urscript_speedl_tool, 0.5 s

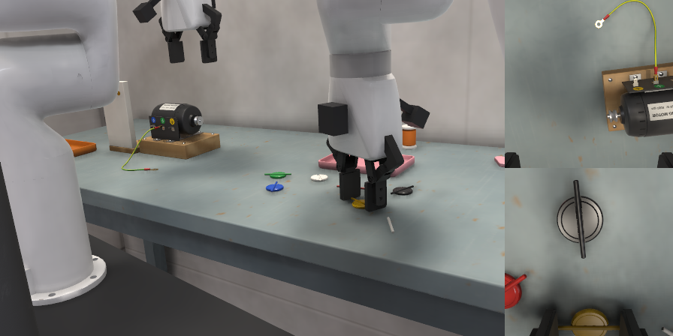R 130 222 640, 0 100 0, 46 0 -89, 45. L -116 51 962, 0 100 0, -70 0 71, 89. Camera 1049, -2 28 96, 100 8 0

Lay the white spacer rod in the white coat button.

speedl(in_tool([0.000, 0.001, -0.014, 0.00, 0.00, 0.00]), a=5) # right
rq_move(113) # right
speedl(in_tool([0.000, 0.000, 0.000, 0.00, 0.00, 0.00]), a=5) # left
rq_move(0) # left
